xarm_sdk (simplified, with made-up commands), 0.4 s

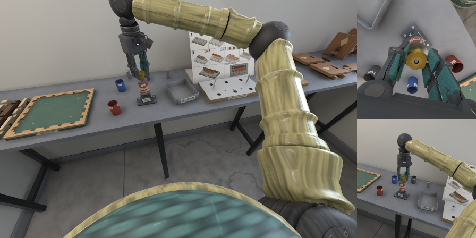R 698 1 165, 0 -1 -100, -53 85 0, 36. Camera 127 -21 453, 65 -17 -74, -26 -97 0
arm.set_servo_cartesian([697.6, 1.4, 164.8, -179.8, -0.3, -148.0])
arm.set_gripper_position(273)

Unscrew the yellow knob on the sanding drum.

arm.set_servo_cartesian([697.4, 2.0, 165.7, -179.8, -0.2, -151.7])
arm.set_gripper_position(373)
